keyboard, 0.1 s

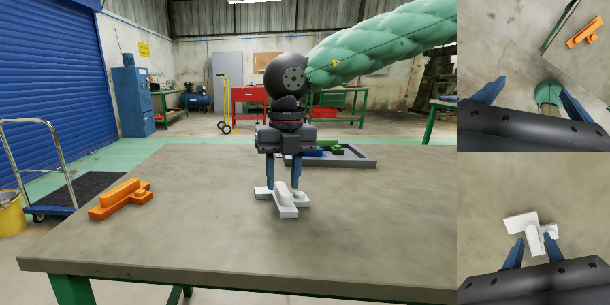R 108 213 428, 0 100 -1, 100 0 2, 40. L -364 24 243, 0 100 0, 97 0 26, 110. Camera 262, -1 32 95, 100 3 0

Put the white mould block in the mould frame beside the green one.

R> f2 s1 x6
